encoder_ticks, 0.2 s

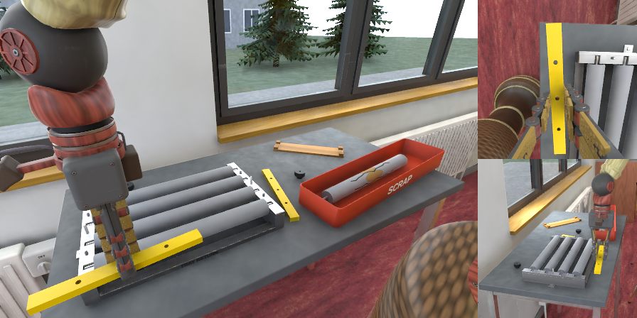R joints -37 8 35 96 0 40 137, 451 314 965, 1 1 -100, 98 -18 1, 21. Torso joints 244. Camera 141 354 1254, 68 -57 -46, -66 -75 -3
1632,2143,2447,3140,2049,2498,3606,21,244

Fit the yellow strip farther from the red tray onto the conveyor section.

1655,2191,2419,3078,2047,2544,3375,12,244
